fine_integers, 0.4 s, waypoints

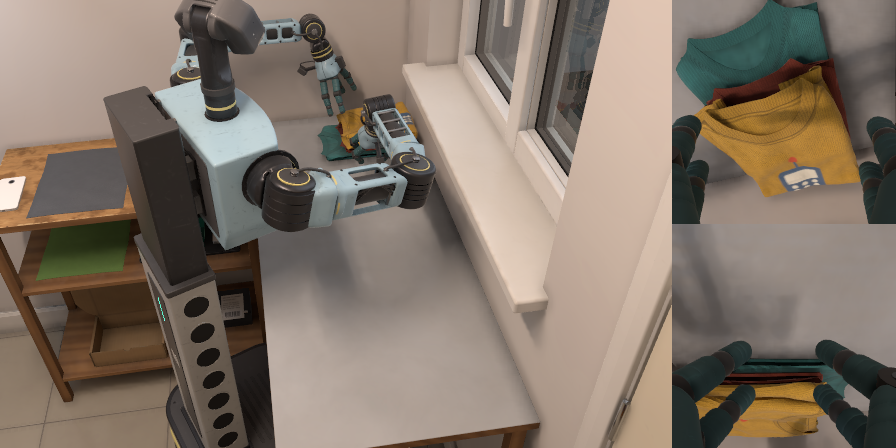R 497 142 84, 18 44 -88, -92 39 0, 44, tips 18 -30 131, 19 30 131, -19 30 131, -19 -30 131. L 537 357 133, 24 -26 -93, 72 69 0, 112, tips 19 66 131, 19 -66 131, -19 -66 131, -19 66 131. Base. Camera -334 -1124 1119, 37 67 -65, 86 -51 -3
49727,14209,8370,-14973,22498,3791,4373,1840,-3005,13122,1857,2988,13128,-1857,3022,13120,-1857,-3001,13133,53688,35668,13347,11025,25758,-2088,11170,1883,6578,13122,1857,-6597,13141,-1857,-6597,13117,-1857,6623,13098,0,0,0

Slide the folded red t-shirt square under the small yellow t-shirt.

51382,16068,6395,-14932,22448,3830,4350,1840,-2961,13128,1857,2975,13143,-1857,2960,13151,-1857,-3039,13165,56460,35415,12799,8525,27700,-3277,11170,1881,6599,13092,1857,-6589,13147,-1857,-6548,13126,-1857,6559,13099,29,-12,7
